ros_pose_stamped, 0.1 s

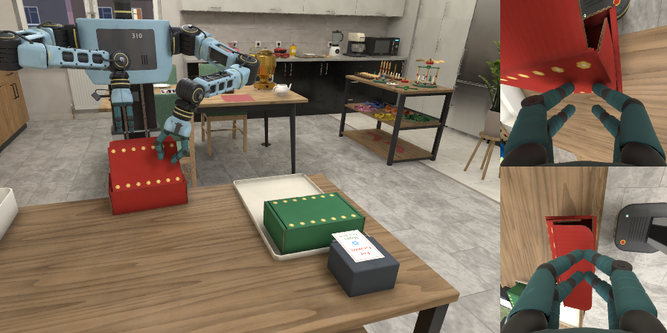R 323 -43 1026, 27 -1 -96, -96 0 -27, 0, tips 19 -7 132, 19 7 132, -19 7 131, -19 -7 131. L 452 76 963, 0 -37 -93, 24 90 -36, 23, tips 19 19 131, 19 -20 131, -19 -20 131, -19 20 131. Base. Camera 1488 -33 1371, -86 33 -40, 35 94 2
right_pose: {position: {x: 0.3234, y: -0.0426, z: 1.0263}, orientation: {x: -0.701, y: 0.700, z: -0.101, w: 0.091}}
right_gripper: {position: 0.0000}
right_thumb: {thumb_x: 0.0186, thumb_y: -0.0066, thumb_z: 0.1316}
right_index: {index_x: 0.0186, index_y: 0.0068, index_z: 0.1319}
right_middle: {middle_x: -0.0186, middle_y: 0.0075, middle_z: 0.1313}
right_ring: {ring_x: -0.0186, ring_y: -0.0074, ring_z: 0.1313}
left_pose: {position: {x: 0.4520, y: 0.0761, z: 0.9634}, orientation: {x: 0.118, y: 0.975, z: -0.189, w: 0.024}}
left_gripper: {position: 0.0235}
left_thumb: {thumb_x: 0.0186, thumb_y: 0.0193, thumb_z: 0.1309}
left_index: {index_x: 0.0186, index_y: -0.0203, index_z: 0.1313}
left_middle: {middle_x: -0.0186, middle_y: -0.0204, middle_z: 0.1313}
left_ring: {ring_x: -0.0186, ring_y: 0.0204, ring_z: 0.1311}
base: {forward: 0.0000, left: 0.0000, turn_left: 0.000}

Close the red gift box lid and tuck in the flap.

right_pose: {position: {x: 0.3155, y: 0.0221, z: 1.0170}, orientation: {x: -0.701, y: 0.694, z: -0.118, w: 0.113}}
right_thumb: {thumb_x: 0.0186, thumb_y: -0.0016, thumb_z: 0.1296}
right_index: {index_x: 0.0186, index_y: -0.0002, index_z: 0.1289}
right_middle: {middle_x: -0.0186, middle_y: 0.0035, middle_z: 0.1293}
right_ring: {ring_x: -0.0186, ring_y: -0.0034, ring_z: 0.1293}
left_pose: {position: {x: 0.4517, y: 0.0764, z: 0.9630}, orientation: {x: 0.118, y: 0.974, z: -0.190, w: 0.024}}
left_gripper: {position: 0.0242}
left_thumb: {thumb_x: 0.0187, thumb_y: 0.0199, thumb_z: 0.1310}
left_index: {index_x: 0.0186, index_y: -0.0204, index_z: 0.1313}
left_middle: {middle_x: -0.0186, middle_y: -0.0205, middle_z: 0.1315}
left_ring: {ring_x: -0.0186, ring_y: 0.0201, ring_z: 0.1308}
base: {forward: 0.0000, left: -0.0001, turn_left: 0.000}
